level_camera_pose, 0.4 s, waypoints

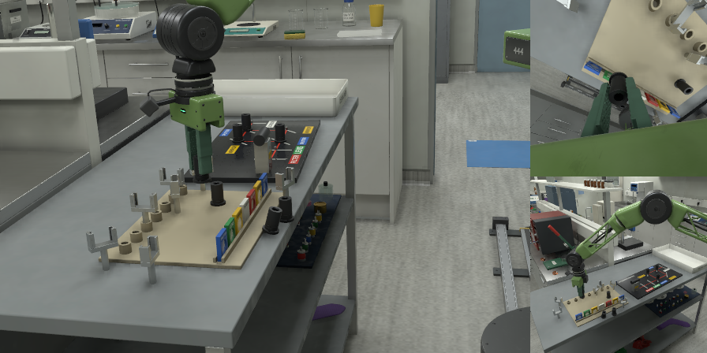R -133 402 1240, 0 100 -1, -54 0 84, 24. Base. Camera 546, -2 32 95, 100 6 0
R467600560500600499446500584024 B500500500

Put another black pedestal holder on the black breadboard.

R475601596500600500442500582016
